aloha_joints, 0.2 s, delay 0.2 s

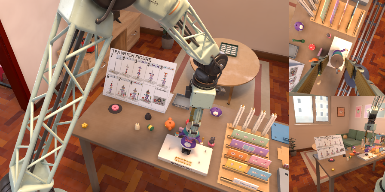R joints 36 24 112 0 44 42, 568 -386 213, 0 0 -100, -98 -22 0, 72. Torso joints 13. Camera -125 -415 956, 70 27 -66, 38 -92 3
[0.621, 0.415, 1.958, -0.003, 0.771, 0.733, 0.41, 0.013]

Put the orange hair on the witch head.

[0.593, 0.396, 1.978, -0.002, 0.770, 0.877, 0.41, 0.013]
